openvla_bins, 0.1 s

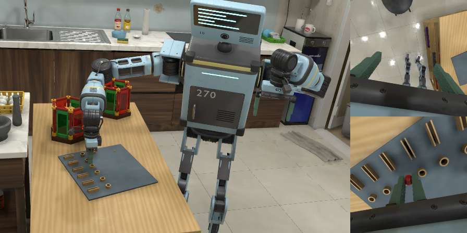R -378 194 1819, -11 91 40, -26 -42 87, 15. L 356 -7 1508, -11 91 40, -98 -16 9, 110. Base. Camera 1025, 11 -91 -41

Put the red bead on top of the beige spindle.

123 112 133 127 134 130 0 128 128 128 128 128 128 255 128 128 128
